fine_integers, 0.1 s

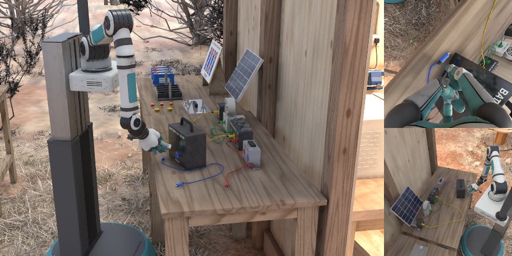R 397 -161 54, 36 57 -74, 85 13 52, 30, tips 0 32 90, 7 -4 149, 3 9 149, -16 22 108, 18 6 106. Base. Camera 886 -2179 897, -16 93 -33, 99 17 -1
39682,-16085,5357,-17098,-23178,-11209,2973,0,3179,9036,674,-437,14918,274,938,14930,-1609,2172,10794,1821,570,10620,0,0,0

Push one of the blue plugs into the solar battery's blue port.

40226,-17294,5206,-20906,-21710,-10157,2646,0,2787,10069,628,-323,14884,279,792,14871,-1611,2179,10792,2336,791,9119,-12,20,-2
